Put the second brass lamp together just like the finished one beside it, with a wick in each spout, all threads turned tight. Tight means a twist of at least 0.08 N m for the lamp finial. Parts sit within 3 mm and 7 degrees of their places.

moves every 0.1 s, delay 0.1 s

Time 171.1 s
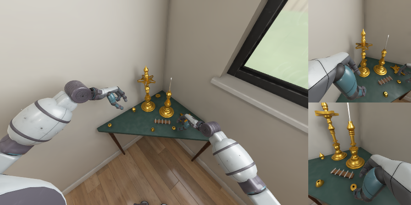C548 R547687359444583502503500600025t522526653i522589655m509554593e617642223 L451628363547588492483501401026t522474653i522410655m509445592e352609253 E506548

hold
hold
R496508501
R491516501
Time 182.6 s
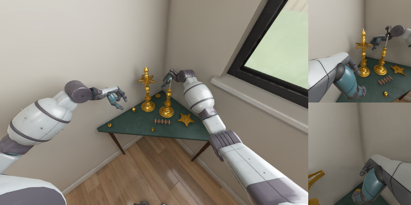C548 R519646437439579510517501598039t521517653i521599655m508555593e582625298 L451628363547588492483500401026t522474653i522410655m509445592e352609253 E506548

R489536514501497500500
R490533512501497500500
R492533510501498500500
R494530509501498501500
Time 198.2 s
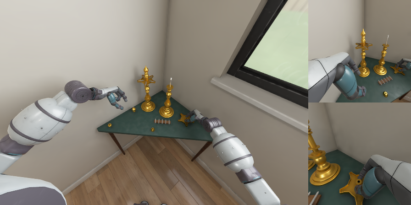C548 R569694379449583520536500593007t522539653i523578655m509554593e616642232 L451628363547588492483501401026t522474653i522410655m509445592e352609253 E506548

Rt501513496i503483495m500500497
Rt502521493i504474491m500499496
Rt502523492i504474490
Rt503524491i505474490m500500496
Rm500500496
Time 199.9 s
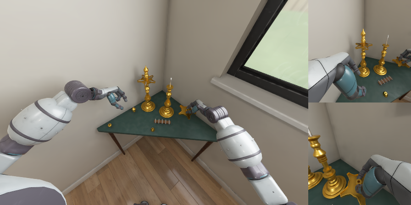C548 R564663380450584522539499592004t520541652i527575655m509555579e619640235 L451628363547588492483501401026t522474653i522410655m509445592e351609253 E506548

R488445504500502500500t507523492m500501500e501494522
R488445505e500493525
R488447506500501500500e499493528
R488453506500501500500e498494529
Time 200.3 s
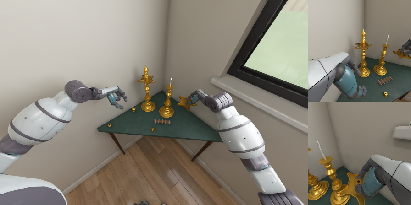C548 R559640382450584524541499591004t521541652i527575655m509556579e619638244 L451628363547588492483501401026t522474653i522410655m509445592e352609253 E506548

R488455507500501500500t507524492e497493529
R487454507500501500500e495491532
R485451508501501500500e493489536
R483451510e491488540
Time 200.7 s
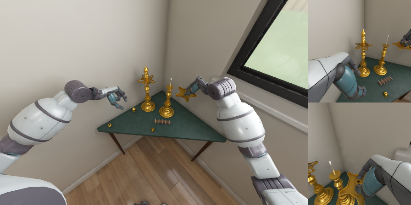C548 R554620385451584525543498590005t521540653i527575655m509556579e617635257 L451628363547588492483501401026t522474653i522410655m509445592e351609253 E506548

R481450512t507524492i501475490e489485544
R479450515e486482546
R476454517500499500500e483481545
R471462521501498500500i504476491e480482543
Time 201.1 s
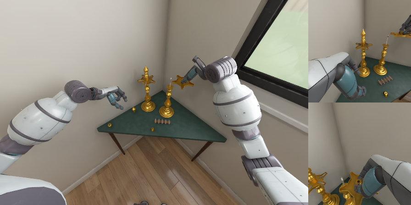C548 R545599390451583525543498590005t524540653i524574655m509556579e612629275 L451628363547588492483500401026t522474653i522410655m509445592e351609253 E506548

R468472523501497500500
R470492522501496499500
R474507518501496499500
R483516511501497500500
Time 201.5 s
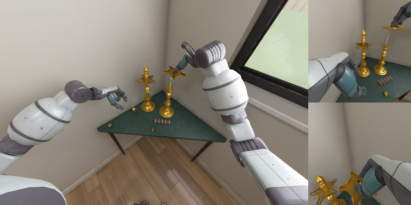C548 R532592400451584523539497592005t525540653i524575655m509556579e603622291 L451628363547588492483500401026t522474653i522410655m509445592e352609253 E506548

R493514505
R499508500
R500502499t502524491
hold
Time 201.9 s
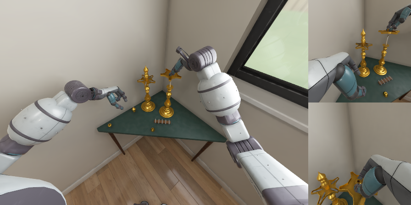C548 R529597402450584523537496593005t525540653i524575655m509556579e599624290 L451628363547588492483501401026t522474653i522410655m509445592e351609253 E506548

hold
hold
hold
hold
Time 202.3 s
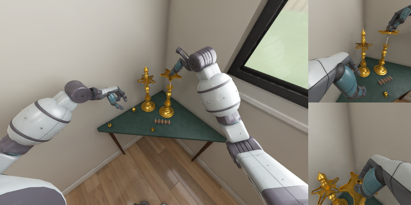C548 R529597402450584523537496593005t524540653i524575655m509556579e599624290 L451628363547588492483501401026t522474653i522410655m509445592e351609253 E506548

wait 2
R501500498
R503501497501500499500
R503502497t502524491i505475490
R502503498501500499500
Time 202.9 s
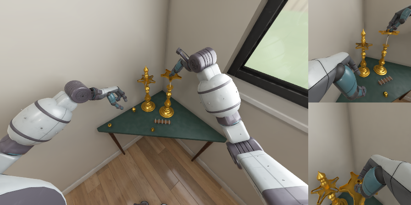C548 R529598402451584524537495593005t524540653i524575655m509556579e600625289 L451628363547588492483500401026t522474653i522410655m509445592e352609253 E506548

R500504499
R500504499
R500504500
R501505500
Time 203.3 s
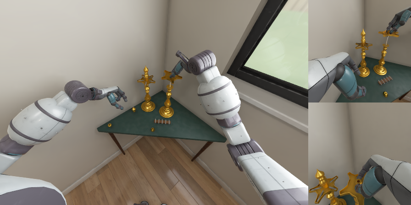C548 R529600401452584525537494593004t522541652i527575655m509556579e600626288 L451628363547588492483501401026t522474653i522410655m509445592e351609253 E506548

R500497499
hold
R500494500
hold
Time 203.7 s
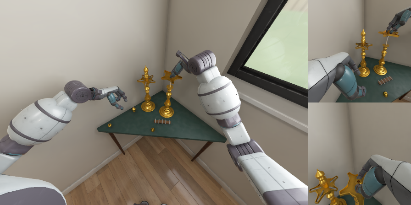C548 R529599401452584525537494593004t522541652i527575655m509556579e600626288 L451628363547588492483501401026t522474653i522410655m509445592e351609253 E506548

hold
Rt506523492i501474489
R500497500
R500494500
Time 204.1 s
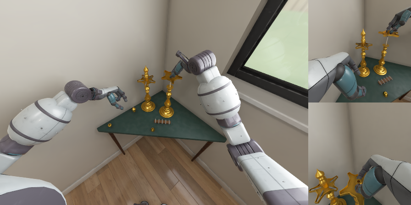C548 R529600401452584524537494593004t522541652i526575655m509556579e600626288 L451628363547588492483500401026t522474653i522410655m509445592e351609253 E506548

R500492499i504475491
hold
R501496499
hold
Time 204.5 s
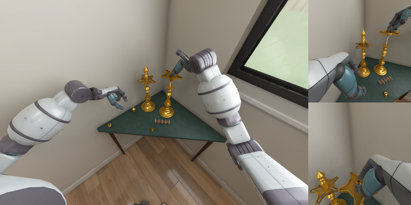C548 R529598401452584524537494593005t524540653i524575655m509556579e600625289 L451628363547588492483501401026t522474653i522410655m509445592e352609253 E506548

hold
hold
hold
R499499499
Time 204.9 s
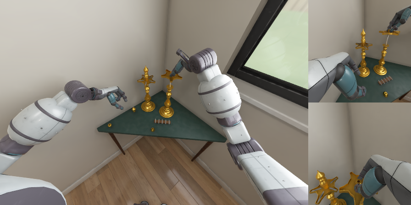C548 R530598401452584524537494593005t524540653i524575655m509556579e600625289 L451628363547588492483500401026t522474653i522410655m509445592e351609253 E506548

R499500499t503524492i505475490
R499502499
R500504500
R500504500
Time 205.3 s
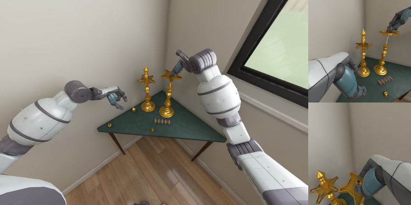C548 R529599401452584524537494593005t523540653i526574655m509556579e600625288 L451628363547588492483501401026t522474653i522410655m509445592e351609253 E506548

R500504499
R500503499
hold
hold
